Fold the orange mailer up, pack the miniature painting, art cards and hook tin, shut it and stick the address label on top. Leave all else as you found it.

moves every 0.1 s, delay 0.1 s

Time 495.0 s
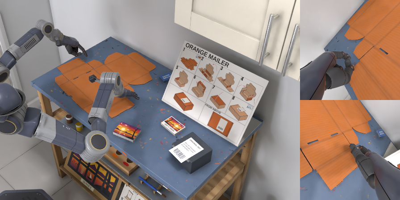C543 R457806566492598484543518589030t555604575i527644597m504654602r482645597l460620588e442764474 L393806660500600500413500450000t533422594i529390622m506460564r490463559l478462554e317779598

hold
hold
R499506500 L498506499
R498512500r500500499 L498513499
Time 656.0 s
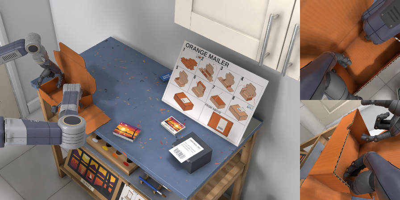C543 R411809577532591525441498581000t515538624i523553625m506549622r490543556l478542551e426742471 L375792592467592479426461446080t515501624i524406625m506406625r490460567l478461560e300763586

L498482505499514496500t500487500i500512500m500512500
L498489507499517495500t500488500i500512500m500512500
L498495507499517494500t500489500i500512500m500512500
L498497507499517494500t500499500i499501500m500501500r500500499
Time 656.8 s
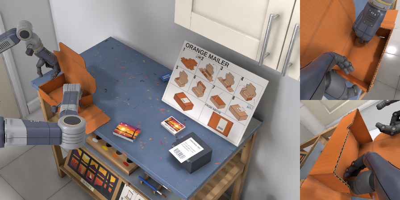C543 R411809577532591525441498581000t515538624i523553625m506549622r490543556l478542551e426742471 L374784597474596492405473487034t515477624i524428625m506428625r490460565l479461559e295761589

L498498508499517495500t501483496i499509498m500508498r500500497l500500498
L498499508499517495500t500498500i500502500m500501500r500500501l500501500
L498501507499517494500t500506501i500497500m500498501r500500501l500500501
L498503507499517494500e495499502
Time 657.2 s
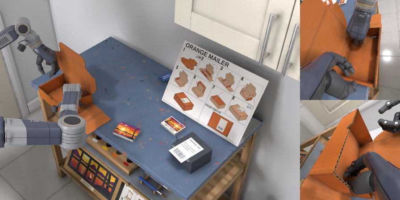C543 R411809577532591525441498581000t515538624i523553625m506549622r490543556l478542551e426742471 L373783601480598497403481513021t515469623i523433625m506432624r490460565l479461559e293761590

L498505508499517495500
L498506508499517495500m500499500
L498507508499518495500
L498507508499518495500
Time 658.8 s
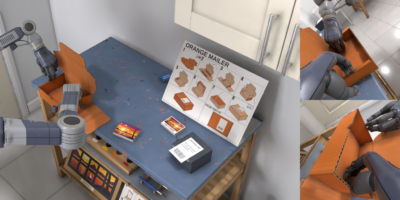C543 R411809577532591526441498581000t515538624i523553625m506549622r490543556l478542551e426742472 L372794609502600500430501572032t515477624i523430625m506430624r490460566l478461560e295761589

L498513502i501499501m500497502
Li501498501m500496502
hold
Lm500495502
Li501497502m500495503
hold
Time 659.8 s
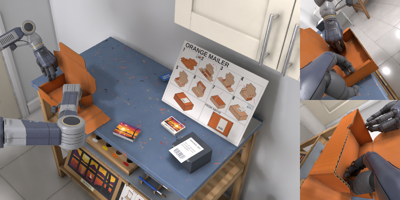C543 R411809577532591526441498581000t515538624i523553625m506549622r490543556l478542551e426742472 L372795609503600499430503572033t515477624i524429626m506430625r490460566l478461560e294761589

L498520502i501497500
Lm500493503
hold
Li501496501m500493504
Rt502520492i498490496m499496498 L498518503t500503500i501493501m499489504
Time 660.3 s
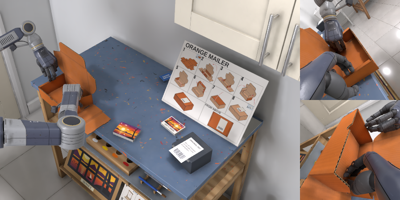C543 R411809577532591526441498581000t515538624i523553625m506549622r490543556l478542551e426742472 L372795609504600499430503572033t515477624i524429625m506430624r490460566l478461560e294762589

R504511500t501507498i499497499m500498499 L498513502i501492501m499488505
R504509499t500499500i500501500m500501500 L499508502m499488505
R504507499t500498500i500503500m501502500 L500502501i501494501m500489505
R504505500t500498499i500504500m500504500 L501497500i499500500m500489505e499494503
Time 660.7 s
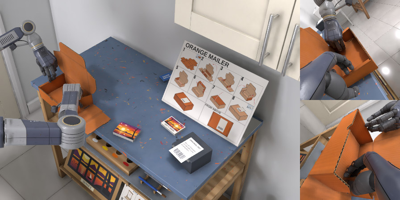C543 R411809577532591525441499581001t516536625i523553625m506550623r490543556l478542551e426742471 L371795609502600499430502572040t515480624i525422626m506427625r490460566l478461560e294761589

R504502499t500497499i500506500m500505500 L501493499i499503499m500490503
R503499498499501500500t499489500i501515501m500514502r500498503l500498504 L501489498i499504499m500499499
R501495498497505504500t499480500i501522501m500521503r500497504l500499503 L502490495500498500500m500507497
R501491497494509507500t500476500i501529500m500523502r500498507l501498506 L505494492500497500500m500508497
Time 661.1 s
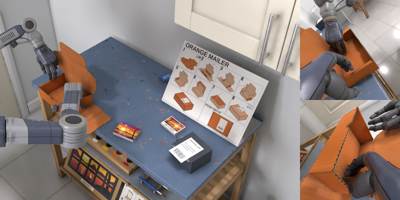C543 R412809577531592523442499582017t515528624i523562625m506560624r490542558l478541553e427742471 L372791609500600500430500571044t515480624i524425625m506418628r490460566l478461560e294759590

R504485495493504509500t500484500i500521500m500520501l501499504 L507497490500497500500
R506479493493496510500i500510500r500500504l500500503 L509497488500496500500
R508471491493492510500i500501500r500500502l500500502e500496502 L511497486500495500500
R507465489495492509500r500500502l500500502e501492500 L513497485501495500500
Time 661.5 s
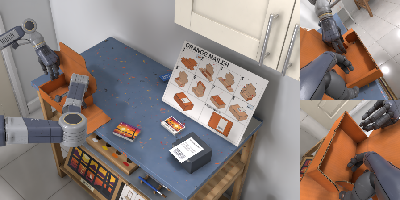C543 R414802574518598512443500582060t515509625i524586625m506583625r490540564l478540557e427740472 L376790605500600500426500567040t515480624i524425625m506425625r490460566l478461560e295760590

R506468483499498510500e503495486 L512497486501495500500
R505476477502506511500e504501472 L511497487500495500500
R505483475504511511500e503505465 L510497487500496500500
R505489476505512510500e501507465 L509498489500497500500
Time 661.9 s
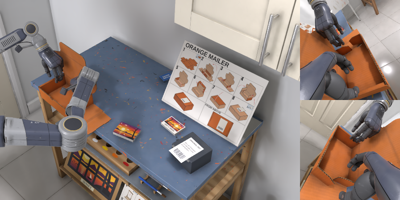C543 R416789566503599512445492583061t515509625i524585625m506584625r490540566l478539559e428737465 L381789599500600500421499561040t515480624i524425625m506425625r490460566l478461560e297761588

R504492478505512510500 L507498492500497500500
R503494479504511509500 L505501494
R504497480506509506500 L503513497500499500500
R505501480508508504500 L501528500
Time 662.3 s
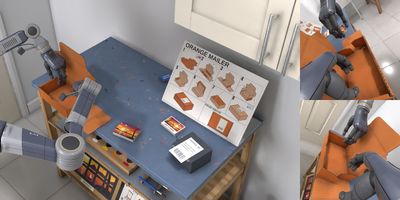C543 R418785557492598520462478590061t515509625i524585625m506584625r490540566l478539559e428741449 L385789596499600500419499558040t515480624i524425625m506425625r490460566l478461560e298762587

R505503480510508503500 L501539502
R505502479510508503500e484523467 L502543502
R506502479510507503500e482522469 L501537502
R506502479510507503500 L500527501
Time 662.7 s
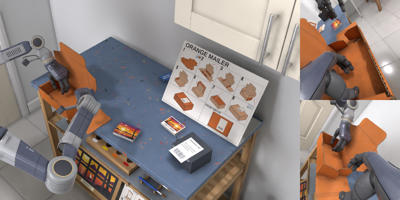C543 R420786548491593536475463589061t515509625i524585625m506584625r490540566l478539559e422750433 L386806597499600500419499558040t515480624i524425625m506425625r490460566l478461560e298768584

R504502481510507503500 L500519501
R503502484508506502500 L499514501
R502502491504503501500 L498515501
R502502499501501501500 Lt500498500i500500501m500501500
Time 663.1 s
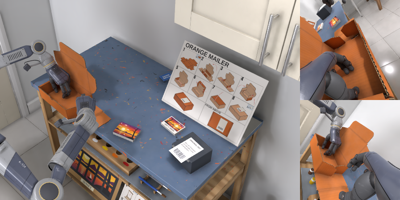C543 R422786541492587549485450585061t515509625i524585625m506584625r490540566l478539559e411761422 L386810597500600501419500558039t515481624i524427625m506427625r490460566l478461560e299769582

Lt500494499i500502500m500503499r500500498l501499498
Lt500491499i499503500m500504499r500500497
Li499503500l501500497
Lm500501500r500500497l501500497
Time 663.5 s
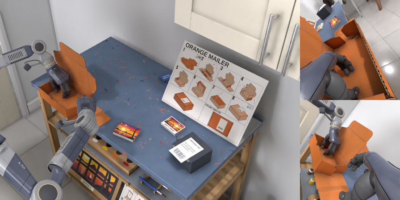C543 R423787541492586550486450585061t515509625i524585625m506584625r490540566l478539559e410762421 L386810597500600500419500558038t516481624i524427625m506430624r490460564l479460558e299769582

R499499501 Lt500492499m500499500r500500497
Lt500494500i499502500m500498501r500500497l500500498
Lt500495500m500498501r500499497l500500498
Lt500496500i500501500r500499498l500499499
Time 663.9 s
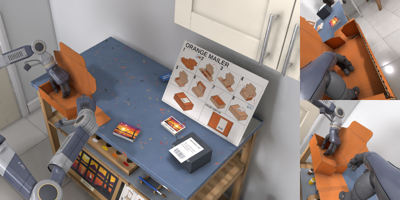C543 R422787541492587549485450585061t515509625i524585625m506584625r490540566l478539559e411762421 L386810597500600500419500558038t516481624i524427625m506429624r490460560l479460555e299769582

Lt500497500m500498500r500499500
Ll500500501
R498506497503501500500 Li499500501r500500502l500500502
R495516489509502501500 Lt499495500i499501500
R493525485513502502500e452546489 Lt499493499i499502500m500501500r499500500l501500500
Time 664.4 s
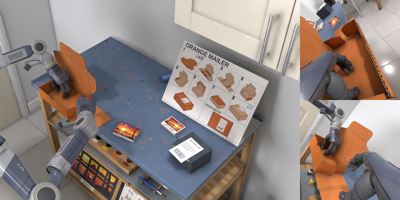C543 R422789540492585553486447584060t515509625i524585625m506584625r490540566l478539559e409764420 L387810597500600500419500558039t516481624i524427625m506428624r490459561l479460555e299769583

R493532485514502502500e444548497 Lr500499498l500500498
R495536490512502502500e450540505 Lm500502500
R498536496507501501500 Lt500492500i499503501r500499498l500499498
R502534501 Lr500499498l500499498
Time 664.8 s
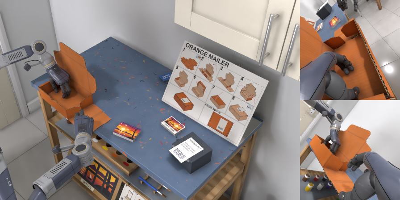C543 R420800534492573568491432573060t515509625i524585625m506584625r490540566l478539559e386784419 L386810597500600501419500558039t516481624i524427624m506428624r490458559l478460554e299769582

R505531505500500500500
R508522510 Lt500494499i499502500m500499500
R510510514 Lt500495500i500501500l501500501
R512502516e518496510 Lt500496500m500498501r500501502l501501502
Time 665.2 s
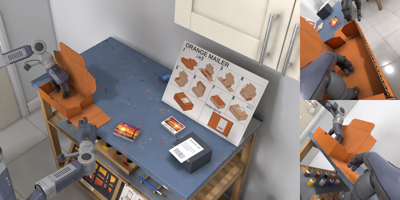C543 R422813537491571570491430571060t515509625i524585625m506584625r490540566l478539559e382790425 L386810597500600500419500558038t516481624i524427625m506429624r490458558l478459552e299769582

R513499516e519495509 Lt499497500i499500500r500501503l501501503
R510493512 Li499500500r500501503
R503482507500499500500 L497515501t499498500m500498500r500501503l500501502
R498472505500498500500 Ll500501502
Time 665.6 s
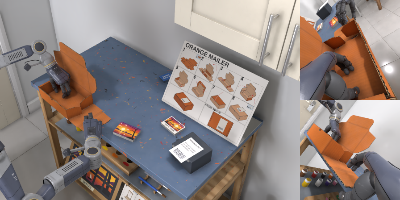C543 R427811543491572569491430571060t515509625i524585625m506584625r490540566l478539559e390788429 L386810597500600501419500558039t516481624i524427625m506428625r490459561l479460555e299769583

R494465506499497500500e517485494 Lr500501502
R491462510499495500500t500501500e523481496 Lt499497500m500499500
R488463515499493500500e526480501 Lt500495500i499501501m500500501
R484466519499493500500t501502500e526481507 Lm500501500r499499499l500499499
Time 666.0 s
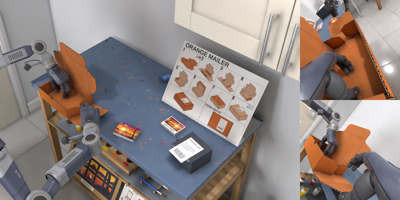C543 R424796546487573567486431571062t514508624i524585625m506584625r490540566l478539559e397782427 L386810597500600501419499558039t516481624i524427625m506427624r491460563l479461557e299769582

R482469522499493500500t501503500e525481511 Lt500494499r499499498l500499498
R479474526498493499500 Lt500495500
R477478528498492499500t501505500 Lt499496500m500499500
R476482529499491500500t501506500 Lt499497500l501500500
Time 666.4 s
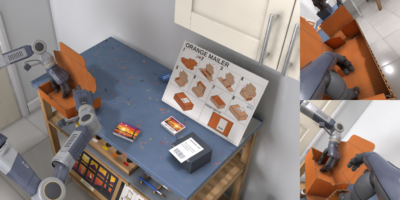C543 R415783555480575563477434571063t514506624i524585625m506584625r490540566l478539559e409773432 L386810597500600500419500558039t516481624i524427625m506428625r490459561l478460555e299769582

R475488530499491500500t501506500e518487530 Li500499500r500500501l501500501
R477494529499492499500t501506500e515488529 Lt499498500r500500502l501501502
R482499523499493499500t501500500
R493500509t500498500 Lt499498500
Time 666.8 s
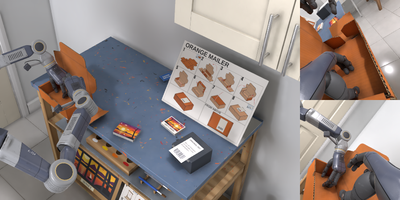C543 R404778568473576559467435569057t515512624i524585625m506584625r490540566l478539559e417767445 L386810597500600500419500558039t516481624i524427625m506427625r490459562l479460556e299769583

R507501492501503500500 Lt499496500i499501500m500501500
R520504477502508501500 Lt499495500r500500499l500499499
R526509469502510501500e484512466 Li499502500r500500498l500499498
R528513467501510501500e481512466 Lr500499497
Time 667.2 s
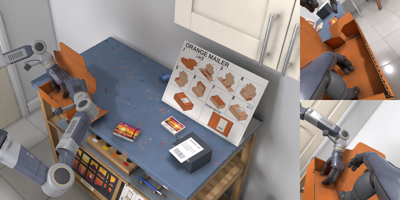C543 R409779562476575561472434570059t515510624i524585625m506584625r490540566l478539559e415769442 L386810597500600501419499558039t516481624i524427625m506427625r490459563l479460556e299769583

R527516468501509501500t500499500e478514471
R522512472501507500500e480511477
R517503478501505500500e487504483 Li499501501
R511498486 Lt499496500
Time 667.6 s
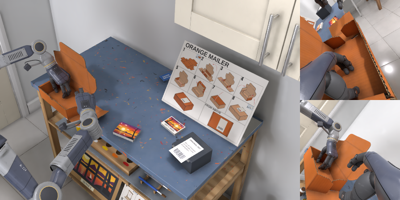C543 R420784549483573566481432571060t515510624i524585625m506584625r490540566l478539559e406774429 L386810597500600501419499558039t516481624i524427625m506428625r490458560l479460555e299769583

R505499494 Lr500500501
Lt499497500m500499500r500501501l500500501
Lr500501502
Lt499498500i500499500l501501502
Lr500500502
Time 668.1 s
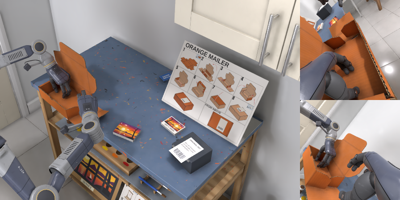C543 R422784546484573566482432571060t515509624i524585625m506584625r490540566l478539559e405774427 L386810597500600500419500558039t516481624i524427625m506427625r490459561l478460556e299769582

hold
R500501502500501500500 Ll500500501
Lt499496500i499501501
Lr500500499l500500499
Li499501500m500501500r500500498
Ll500499498
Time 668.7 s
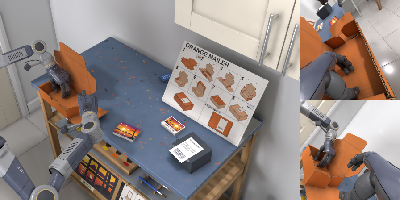C543 R422784546484573566483432571060t515509624i524585625m506584625r490540566l478539559e404774427 L386810597500600500419500558039t516481624i524427625m506427625r490459563l479461558e299769582

R499500501499499500500 Lt499497500m500500501
R498501502493498497500
R496503504487497494500 Li500500501r500500501l501500501
R495503505484496493500
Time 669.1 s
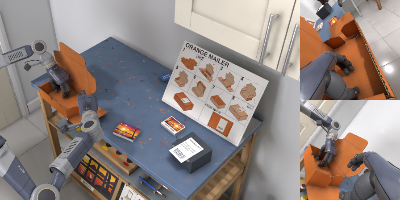C543 R422784546485576563480435574060t515509624i524585625m506584625r490540566l478539559e407772427 L386810597500600501419499558039t516481624i524427625m506428625r490459561l478460556e299769582

R494503505484495492500e529459508
R494503504484495492500 Lt499498500m500498500r500500501
R495504504484496493500 Ll500501501
R495504505484496492500 Lr500500501
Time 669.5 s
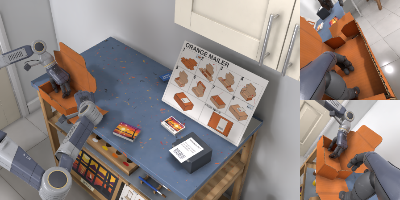C543 R420786547491591541469458585060t515509624i524585625m506584625r490540566l478539559e419755430 L386810597500600500419500558038t516481624i524427625m506428625r490459563l479460557e299769583

R495504505484496492500 Lr500500501
R494505504484496493500e514464525 Ll500500501
R494507504485496493500e511467527
R494515505486496493500e508475529
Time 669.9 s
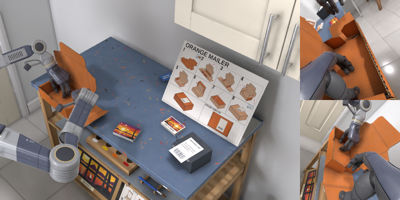C543 R418789547499598518460484590060t515509624i524585625m506584625r490540566l478539559e426739440 L387810597500600500419500558039t516481624i524427625m506427625r490459564l479461558e299769583

R496524505487496494500 Lt499497500
R497528507493497496500 Ll501500499
R497528511499499498500 Lr500500499
R492520519503499499500 Lm500501500
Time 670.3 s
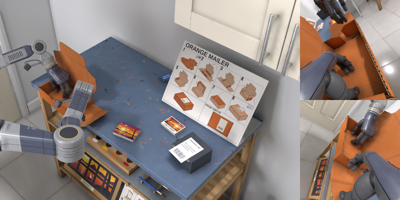C543 R417798549507600501454503589060t515509624i524585625m506584625r490540566l478539559e429733451 L387810597500600500419500558039t516481624i524427625m506426625r490459564l479461558e299769583

R485510526506498498500e499509518
R477505523508500498500e500501512
R471504515509504499500e500498506
R471503506508504499500 Lm500499500
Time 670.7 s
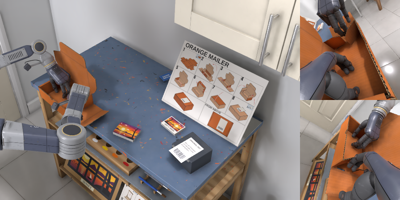C543 R411804558510599508453497588060t515509624i524584625m506584625r490540566l478539559e429737458 L387810597500600500419500558039t516481624i524427625m506427625r490459563l479461557e299769583

R476502500506503499500i500500501 Lt499498500
R486502499503502500500
Lr500500501
hold
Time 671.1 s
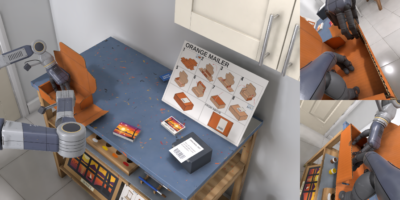C543 R401805560511598517458490590060t515509624i524584626m506584625r490540566l478539559e429736458 L386810597500600500419500558039t516481624i524427625m506426625r490459563l479461557e299769582

Lt499497500m500501500
Li499500500r500500499
Ri500500499
R500501500
hold
Ri501500500 Lt499496500l500499499
R499500500i501500500 Lr500500499
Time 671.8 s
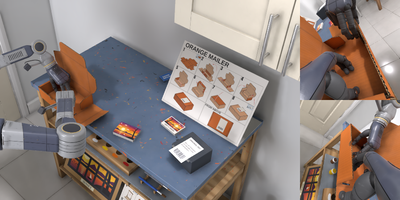C543 R401805560511598517458490590059t515509624i523584625m506584625r490540566l478539559e429736457 L386810597500600500419500558039t516481624i524427625m506427625r490459563l479460556e299769583

hold
Ll500500499
Lr500500499
hold
hold
Ri501500501
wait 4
R512499501497498500500
R524496501494497500500i501499499
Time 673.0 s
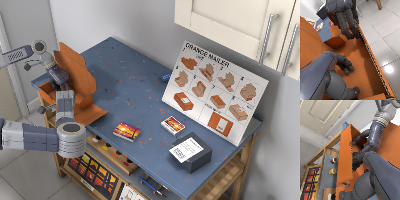C543 R401805560511598516458490590060t515509624i524585626m506584625r490540566l478539559e429736457 L386810597500600501419500558039t516481624i524427625m506427625r490459561l479460555e299769583

R529491497493496501500
R528487490493496501500e501493495
R523479483494498501500i499500500 Le497504499
R517472480496501502500
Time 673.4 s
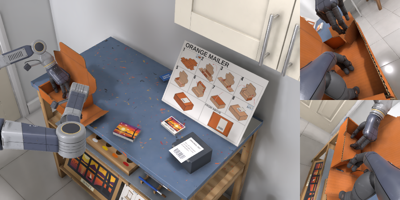C543 R413800556509599506453499588059t515509624i525584625m506584625r490540566l478539559e429735457 L386810597500600500419500558039t516481624i524427625m506427625r490459561l479460555e299769583

R513476479502504504500
R511484479509507506500
R510491482512508507500
R509496485513507507500
